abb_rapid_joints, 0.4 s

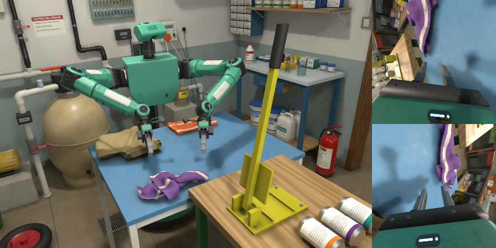R joints 110 33 -126 106 -134 56 8, 708 -168 907, 72 -3 -69, 69 -2 72, 37. L joints 101 27 -116 88 60 -35 -30, 779 70 905, 66 -31 -69, -63 28 -72, 38. Torso joints 555. Base. Camera 1920 -369 1586, -87 27 -41, 32 95 -5
T_ROB_R: MoveAbsJ [110.4,32.6,-126.4,106.2,-133.7,55.6,7.7], vmax, fine, tool0;
T_ROB_R: g_MoveTo 37.0;
T_ROB_L: MoveAbsJ [100.8,26.8,-115.7,87.7,59.6,-35.4,-30.2], vmax, fine, tool0;
T_ROB_L: g_MoveTo 37.6;
Set_torso [555.1];
Set_base [0.0,0.0,0.0];

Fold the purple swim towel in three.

T_ROB_R: MoveAbsJ [107.2,33.7,-127.3,104.7,-147.8,55.6,14.8], vmax, fine, tool0;
T_ROB_L: MoveAbsJ [95.3,26.0,-112.8,81.9,46.9,-27.7,-28.0], vmax, fine, tool0;
Set_base [0.1,-0.1,0.0];
